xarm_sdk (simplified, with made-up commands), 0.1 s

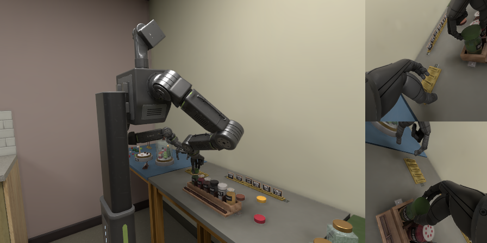R 342 -14 936, 0 -1 -100, 87 50 -1, 38, tips 14 9 105, 21 60 106, 6 59 105, -9 36 47, -18 35 42. L 373 167 956, 0 0 -100, -87 50 0, 45, tips 13 -10 105, 20 -68 105, 6 -68 106, -9 -34 55, -18 -33 50. Base. Camera -328 -899 1341, 55 83 -11, 83 -56 -3
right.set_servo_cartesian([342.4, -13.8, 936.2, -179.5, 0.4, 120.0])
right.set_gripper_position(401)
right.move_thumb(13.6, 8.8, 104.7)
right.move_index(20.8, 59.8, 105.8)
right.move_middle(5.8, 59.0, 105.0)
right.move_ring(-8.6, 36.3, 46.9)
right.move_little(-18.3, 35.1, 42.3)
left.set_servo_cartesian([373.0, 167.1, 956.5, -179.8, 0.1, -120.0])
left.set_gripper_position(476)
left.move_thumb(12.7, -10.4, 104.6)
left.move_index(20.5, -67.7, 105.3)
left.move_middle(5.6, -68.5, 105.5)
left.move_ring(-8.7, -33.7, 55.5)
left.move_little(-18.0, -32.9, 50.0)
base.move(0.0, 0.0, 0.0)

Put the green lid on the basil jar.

right.set_servo_cartesian([342.4, -13.9, 928.7, -179.5, 0.4, 120.0])
right.set_gripper_position(245)
right.move_thumb(14.9, 34.7, 99.9)
right.move_index(18.7, 45.7, 102.3)
right.move_middle(5.2, 47.7, 100.9)
right.move_ring(-8.9, 35.7, 46.6)
right.move_little(-18.0, 35.1, 42.3)
left.set_servo_cartesian([372.9, 167.1, 956.5, -179.8, 0.0, -120.0])
left.set_gripper_position(477)
left.move_thumb(12.6, -10.1, 104.6)
left.move_index(20.4, -67.0, 105.4)
left.move_ring(-8.8, -33.8, 55.6)
left.move_little(-17.7, -32.4, 49.7)
base.move(0.1, -0.2, 0.0)
